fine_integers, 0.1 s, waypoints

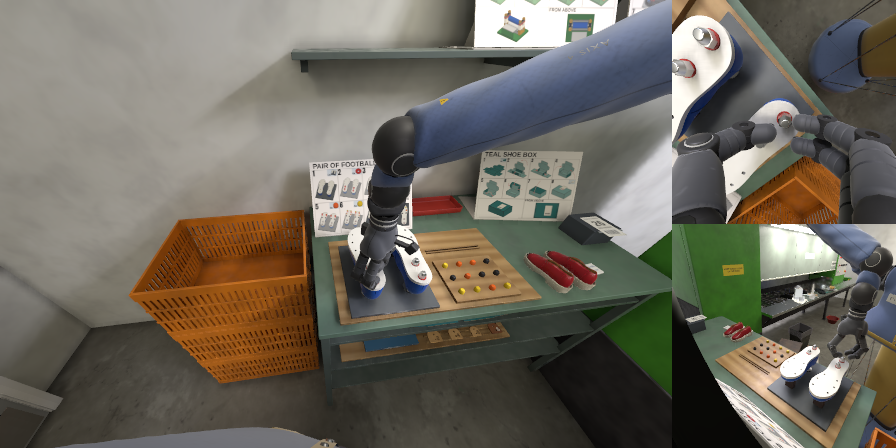R 524 73 153, 0 0 -100, -96 29 0, 17, tips 0 -20 159, 15 19 160, -15 19 160. Base. Camera 135 29 639, 72 29 -64, 37 -93 0
52356,7310,15285,18777,-25181,28,1699,0,-2048,15903,1517,1895,15977,-1517,1908,15995,0,0,0

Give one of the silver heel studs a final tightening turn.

52311,7358,13777,18708,-25183,35,1712,0,-2029,15900,1517,1917,15930,-1517,1905,15922,39,-53,5
